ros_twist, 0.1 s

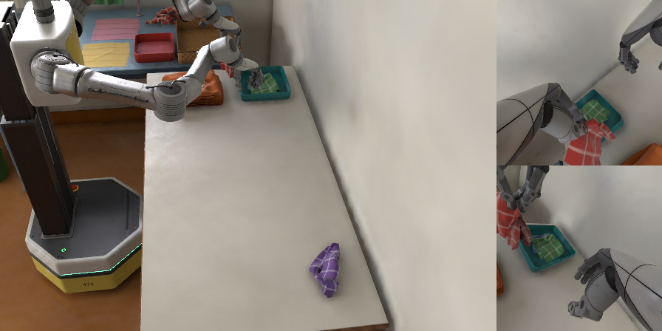R 748 -19 167, 0 0 -100, 90 43 0, 43, tips 14 21 134, 25 80 135, 7 81 135, -11 81 132. L 714 193 204, 7 -1 -100, -99 10 -7, 0, tips 17 -41 135, 21 -55 136, 7 -52 136, -11 -51 131. Base. Camera 505 -1687 1288, 11 73 -68, 99 -14 2

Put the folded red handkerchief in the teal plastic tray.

right_twist: {linear: {x: 0.000, y: 0.000, z: 0.000}, angular: {x: 0.00, y: 0.00, z: 0.00}}
right_gripper: {position: 0.044}
right_thumb: {thumb_x: 0.000, thumb_y: 0.000, thumb_z: 0.000}
right_index: {index_x: 0.000, index_y: 0.000, index_z: 0.000}
right_middle: {middle_x: 0.000, middle_y: 0.000, middle_z: 0.000}
right_ring: {ring_x: 0.000, ring_y: 0.000, ring_z: 0.000}
left_twist: {linear: {x: 0.000, y: 0.000, z: 0.000}, angular: {x: 0.00, y: 0.00, z: 0.00}}
left_gripper: {position: 0.000}
left_thumb: {thumb_x: 0.000, thumb_y: 0.000, thumb_z: 0.000}
left_index: {index_x: 0.000, index_y: 0.000, index_z: 0.000}
left_middle: {middle_x: 0.000, middle_y: 0.000, middle_z: 0.000}
left_ring: {ring_x: 0.000, ring_y: 0.000, ring_z: 0.000}
cmd_vel: {linear: {x: -0.003, y: 0.045}, angular: {z: 0.00}}
